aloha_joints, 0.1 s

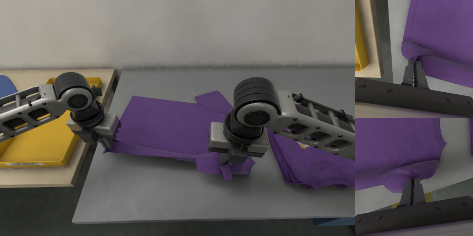R joints 52 38 -65 129 63 -107 87, 324 -123 909, 5 -1 -100, -14 -99 1, 4. L joints 52 51 -65 114 64 -92 49, 395 207 870, 5 0 -100, -15 -99 0, 4. Torso joints 432. Base. Head 0 49. Camera 118 0 1302, 66 0 -75, 0 -100 0
[0.908, 0.884, -1.138, 1.991, 1.123, -1.609, 0.855, 0.04, 0.902, 0.663, -1.130, 2.246, 1.096, -1.876, 1.527, 0.04, 0.432, 0.000, 0.000, 0.000, 0.001, 0.851]

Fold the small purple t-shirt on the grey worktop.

[0.931, 0.855, -1.135, 1.934, 1.152, -1.630, 0.826, 0.01, 0.984, 0.676, -1.171, 2.174, 1.169, -1.830, 1.494, 0.00, 0.432, 0.000, 0.000, 0.000, -0.001, 0.849]
